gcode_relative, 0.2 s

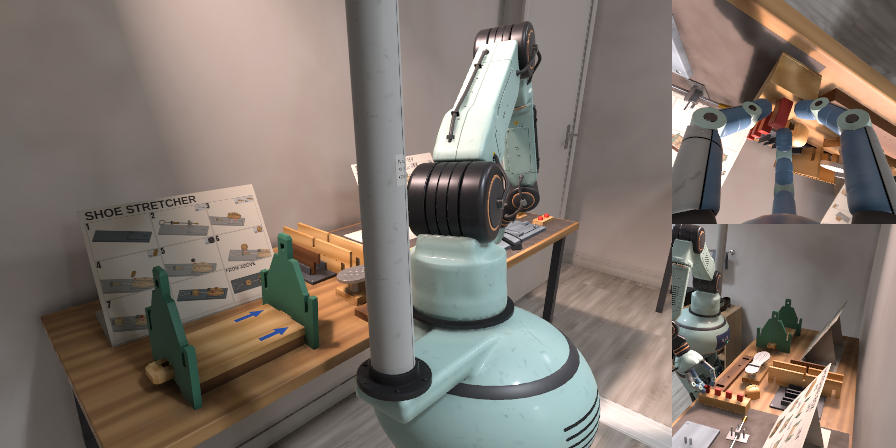R 236 -452 62, 57 1 -82, -2 100 0, 27, tips 0 -22 146, 17 10 146, -19 11 147. Base. Camera -367 546 510, 72 -63 -30, -66 -75 -1

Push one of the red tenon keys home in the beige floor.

G91 G1 X0.0 Y0.0 Z0.0 A0.0 B0.0 C0.0 S19.5
M100 (thumb) 0.0 2.0 0.0
M100 (index) -2.3 -1.4 0.0
M100 (middle) 2.0 -1.5 0.0
